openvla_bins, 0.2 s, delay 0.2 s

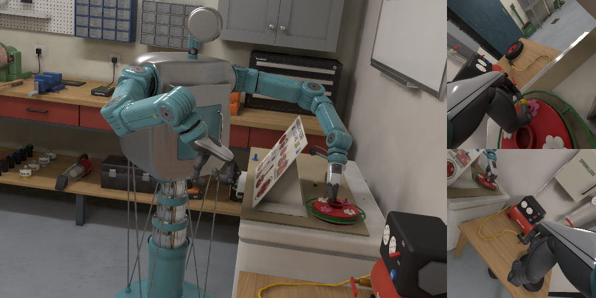R -22 91 1128, -10 95 29, 99 6 14, 26, tips 16 18 107, 16 75 108, 6 44 74. L 360 184 1614, -10 95 30, 11 -28 95, 4, tips 18 -33 107, 18 -58 108, 6 -45 63. Base. Camera 682, 10 -95 -29

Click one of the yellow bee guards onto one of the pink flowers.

128 128 128 128 128 128 69 128 128 128 128 128 128 128 128 128 128 132 129 128 126 129 0 129 126 127 129 129 127 128 128 128 128 128 128
